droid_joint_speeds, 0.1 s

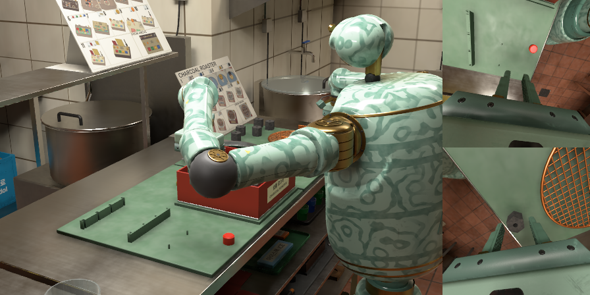R joints 67 84 -60 92 120 -105 -39, 429 -543 908, 0 0 -100, 98 -19 0, 52. L joints 97 78 -68 128 152 -134 19, 368 343 1038, 0 0 -100, -99 -13 0, 25. Torso joints 276. Base. Camera -457 1361 1567, 57 -76 -32, -80 -60 -1

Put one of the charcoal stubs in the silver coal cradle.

[-0.08, -0.03, -0.03, -0.06, -0.07, 0.13, -0.09, 0.53, 0.00, -0.01, 0.00, 0.00, 0.00, 0.00, 0.01, 0.77, 0.000, 0.000, 0.000, 0.00]
